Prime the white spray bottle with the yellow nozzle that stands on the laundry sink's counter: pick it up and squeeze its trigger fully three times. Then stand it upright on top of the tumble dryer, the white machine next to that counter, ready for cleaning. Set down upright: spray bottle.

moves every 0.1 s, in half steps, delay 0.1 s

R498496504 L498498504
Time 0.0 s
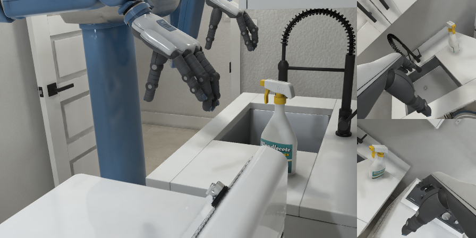C519 R501563472500600500590500457136t521485675i530648677m506649678r482650673l460647646e370505524 L546557616500600499410500543136t521515675i530352677m506351678r482350673l460353646e502579703

Re504510502
Re508528509
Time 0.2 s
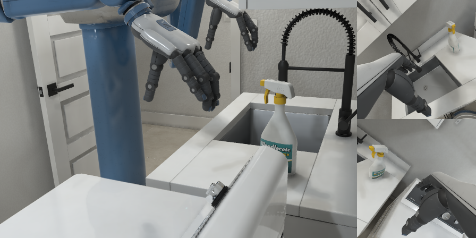C519 R501563472500600500590500457136t521485675i530648677m506649678r482650673l460647646e370505524 L546557616500600500410500543136t521515675i530352677m506351678r482350673l460353646e502579703

R500498503e512542514
Re515544514
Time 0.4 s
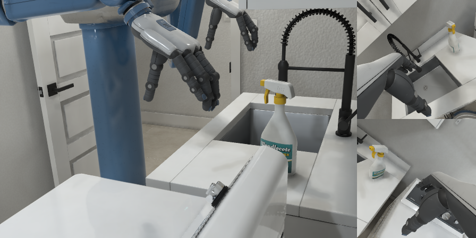C519 R501563472500600500590500457136t521485675i530648677m506649678r482650673l460647646e370508525 L546557616500600500410500543136t521515675i530352677m506351678r482350673l460353646e502579703

Re516546515
Re517548517
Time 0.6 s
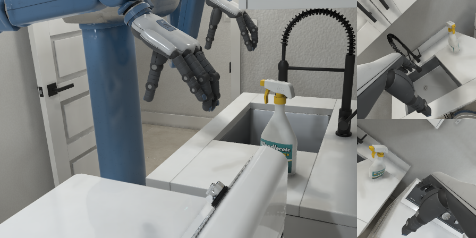C519 R501563472500600500590500457136t521485675i530648677m506649678r482650673l460647646e372512527 L546557616500600500410500543136t521515675i530352677m506351678r482350673l460353646e502579703

Re519546516
Re519546516
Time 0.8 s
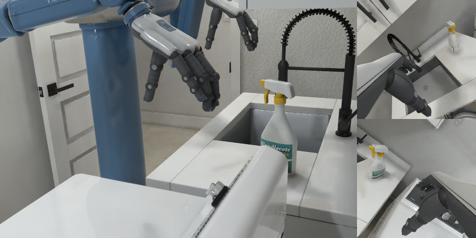C519 R501563472500600500590500457136t521484675i530648677m506649678r482650673l460647646e373517529 L546557616500600500410500543136t521515675i530352677m506351678r482350673l460353646e502579703

R500498506499500498500t500502501i500498501m500497500r500497500l500498501e517544520
R502502511499502493500t500506501i500494501m500494500r500494500l500496502
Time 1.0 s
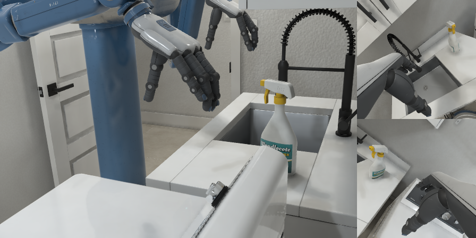C519 R501563472500600500590500457136t521485675i530648677m506649678r482650673l460647646e375522530 L546557616500600500410500543136t521515675i530352677m506351678r482350673l460353646e502579703

R504506520498506486500t500509501i500491501m500491500r500491500l500494503
R503514529497510479500t500510501i500491500m500490500r500490500l500494503
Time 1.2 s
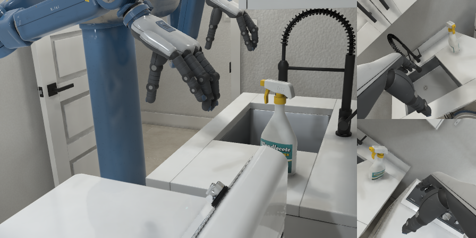C519 R501563473503600499590497456133t521489676i530641679m506645678r482645673l460644647e376526533 L546557616500600500410500543136t521515675i530352677m506351678r482350673l460353646e502579703

R504518536497512471500t500506500m500489500r500489500
R507522542497514466500t500505500i500499499m500495500r500495500l500497502
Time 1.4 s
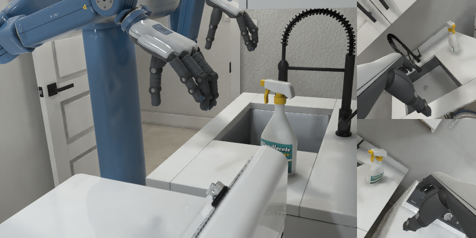C519 R502565476511599498587489453121t521495677i530636679m506638678r482639673l460640649e375531539 L546557616500600500410500543136t521515675i530352677m506351678r482350673l460353646e502579703

R508524543498514464500t500504500i500498500m500496500r500496500l500496502
R508528543498514464500i500499500m500499500l501496502
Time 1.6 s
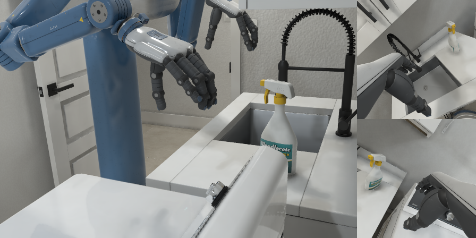C519 R504567480523597496583478449116t522498677i530636678m506634678r482635673l460639650e373539550 L546557616500600500410500543136t521515675i530352677m506351678r482350673l460353646e502579703

R508528543497514463500t500510501i500495500m500497500
R508528543497516463500t500501500i500499500m500499500l500502499
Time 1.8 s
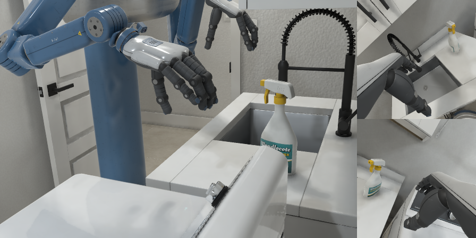C519 R505570484535594494577468445113t521500677i530634678m506633678r482633673l461636652e373546562 L546557616500600500410500543136t521515675i530352677m506351678r482350673l460353646e502579703

R509526545497516463500t500502500m500499500l500499500
R509528545498516464500t500496499i500500499
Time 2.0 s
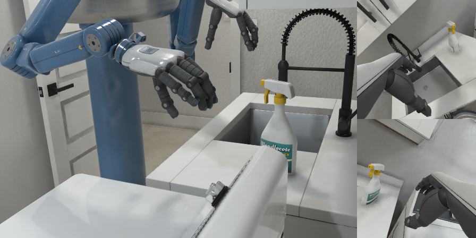C519 R507572487546588491569458441107t522504677i530633678m506632678r482633673l461635652e374552575 L546557616500600500410500543136t521515675i530352677m506351678r482350673l460353646e502579703

R511530543498514464500i500499500
R511530543497514463500
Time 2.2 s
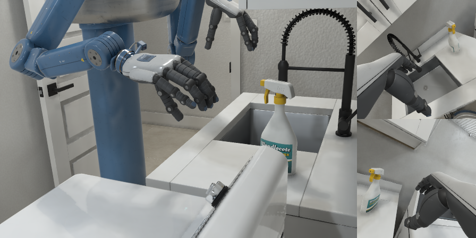C519 R509575492556582488560449438109t521502677i530632678m506632678r482633673l462630654e375556588 L546557616500600500410500543136t521515675i530352677m506351678r482350673l460353646e502579703

R511530543497514463500
R511530543498516464500
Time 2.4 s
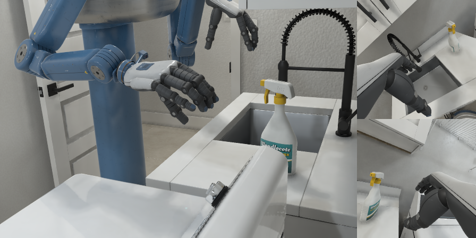C519 R511578496566573484550441436110t521501676i530632678m506632678r482633673l462629654e375557597 L546557616500600500410500543136t521515675i530352677m506351678r482350673l460353646e502579703

R512532542500516466500
R515532542501518465500e452460459
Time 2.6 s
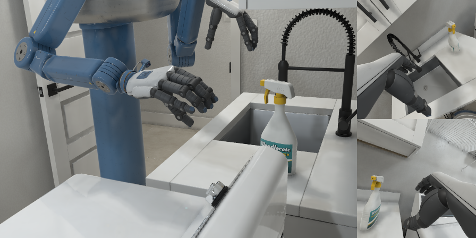C519 R512580499573565479538435434110t521500676i530632678m506632678r482633673l462629654e373556602 L546557616500600500410500543136t521515675i530352677m506351678r482350673l460353646e502579703

R515534542503518466500e467470449
R518534545503516466500e495494470
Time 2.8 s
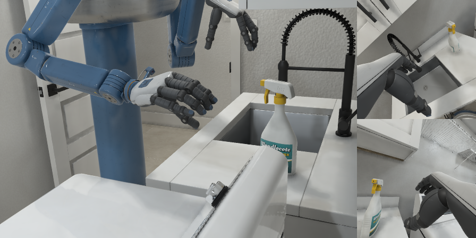C519 R514583503579555474525431432110t521500676i530632678m506632678r482633673l462629654e368552600 L546557616500600500410500543136t521515675i530352677m506351678r482350673l460353646e502579703

R520534548504516468500e519516497
R523532549507518468500e537532518
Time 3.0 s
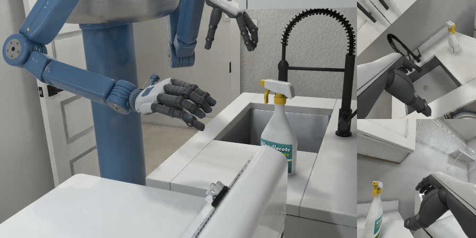C519 R516586507584545469513429430110t521500676i530632678m506632678r482633673l462629654e367551597 L546557616500600500410500543136t521515675i530352677m506351678r482350673l460353646e502579703

R528532547510518468500e550540534
R529532546511518470500e560544546
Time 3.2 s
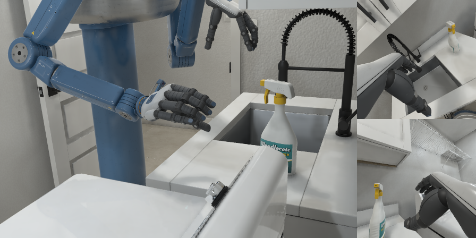C519 R518589511586536464499430428110t521500676i530632678m506632678r482633673l462629654e371554599 L546557616500600500410500543136t521515675i530352677m506351678r482350673l460353646e502579703

R531530545512520471500e563544549
R532530544516520473500e562540542
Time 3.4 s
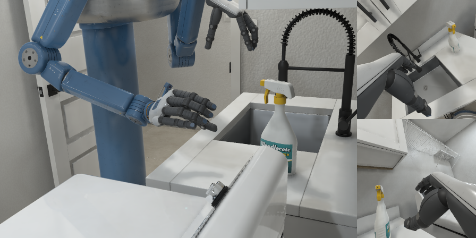C519 R521592516587528459487434426110t521500676i530632678m506632678r482633673l462629654e377558604 L546557616500600500410500543136t521515675i530352677m506351678r482350673l460353646e502579703

R534528542519520476500e560534533 L498498501
R537526540521520479500e559530529
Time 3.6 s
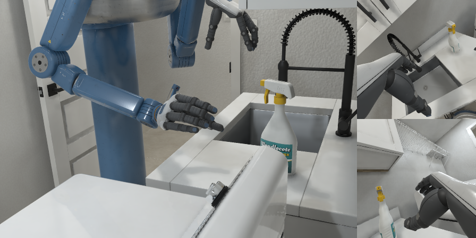C519 R524595519586522454475440424110t521500676i530632678m506632678r482633673l462629654e383562609 L546557616500600500410500543136t521515675i530352677m506351678r482350673l460353646e502579703

R538524538526520481500e556528528
R538522536528520484500e554524530
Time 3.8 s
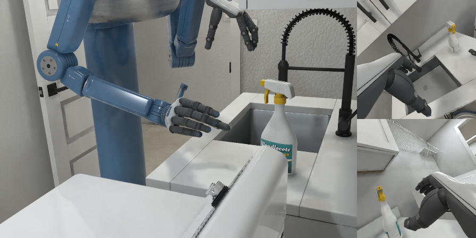C519 R528597523584519449465448422110t521500676i530632678m506632678r482633673l462629654e389565612 L546557616500600500410500543136t521515675i530352677m506351678r482350673l460353646e502579703

R536518533531518487500e550522528
R536516530532518488500e548518525
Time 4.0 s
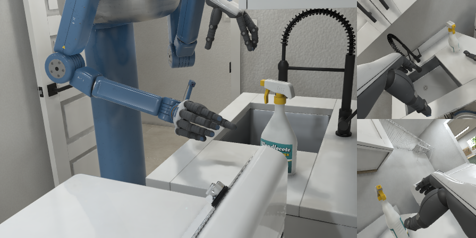C519 R532600526581520445456459420110t521500676i530632678m506632678r482633673l462629654e395568615 L546557616500600500410500543136t521515675i530352677m506351678r482350673l460353646e502579702

R535516528531518490500e548518522
R538514528531516490500e551516517
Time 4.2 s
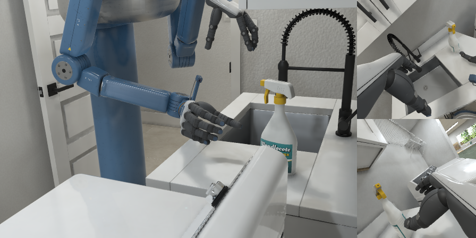C519 R535602529579522443449470419110t521500676i530632678m506632678r482633673l462629654e400570617 L546557616500600500410500543136t521515675i530352677m506351678r482350673l460353646e502579702

R536516530532516491500e547516512
R536512527532516491500e546514505
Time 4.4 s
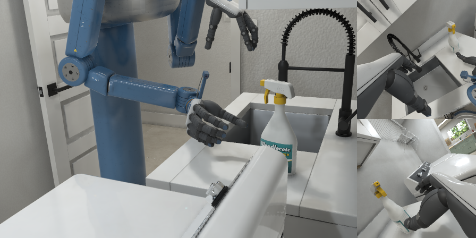C519 R539604531576526441444481420110t521500676i530632678m506632678r482633673l462629654e405572619 L546557616500600500410500543136t521515675i530352677m506351678r482350673l460353646e502579702

R531512524528514492500e541512499
R523508517520510493500e532510494
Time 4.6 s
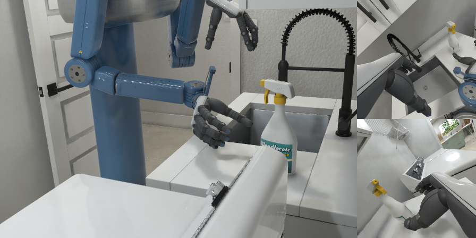C519 R542606534574530439438492422110t521500676i530632678m506632678r482633673l462629654e410573620 L546557616500600500410500543136t521515675i530352677m506351678r482350673l460353646e502579702

R513506512513506497500e518508493
hold
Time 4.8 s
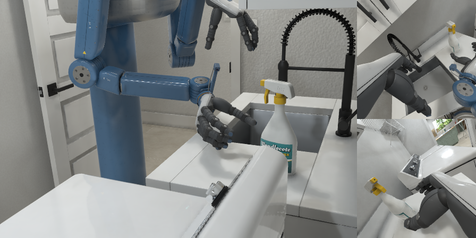C519 R544607535572532439435499424110t521500676i530632678m506632678r482633673l462629654e413574620 L546557616500600500410500543136t521515675i530352677m506351678r482350673l460353646e502579703

hold
hold
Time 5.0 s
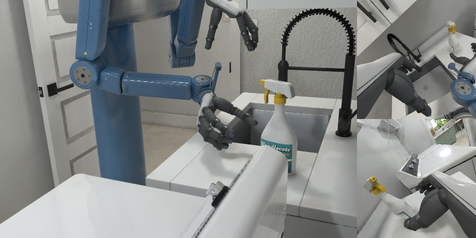C519 R545607535572533438435500424110t521500676i530632678m506632678r482633673l462629654e414575619 L546557616500600500410500543136t521515675i530352677m506351678r482350673l460353646e502579702

hold
hold
hold
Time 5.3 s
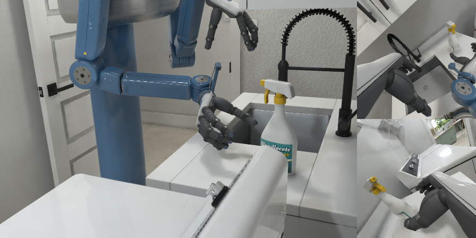C519 R545607535572533439435500424110t521500676i530632678m506632678r482633673l462629654e414575619 L546557616500600500410500543136t521515675i530352677m506351678r482350673l460353646e502579702

R498496504
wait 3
R512500492t500504500i500499500m500497500r500497500l499497501e511506470
